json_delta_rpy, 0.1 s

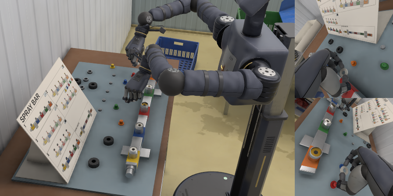R 449 -325 99, 0 -1 -100, 53 85 0, 10, tips 18 29 107, 18 63 108, 6 45 63, -10 42 56, -22 41 51. L 502 -11 105, 0 0 -100, -72 -70 0, 11, tips 17 -29 107, 18 -63 108, 7 -45 62, -10 -42 57, -22 -42 51. Camera 665 1330 1063, -14 -81 -57, -99 13 5

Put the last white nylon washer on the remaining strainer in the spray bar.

{"right": {"position": {"x": -16.8, "y": 12.6, "z": 5.0}, "rotation": {"roll": 0.3, "pitch": -0.4, "yaw": 0.6}, "grip": 0.00}, "left": {"position": {"x": -11.3, "y": 3.3, "z": 0.8}, "rotation": {"roll": 0.0, "pitch": -0.4, "yaw": -0.9}, "grip": 0.00}}
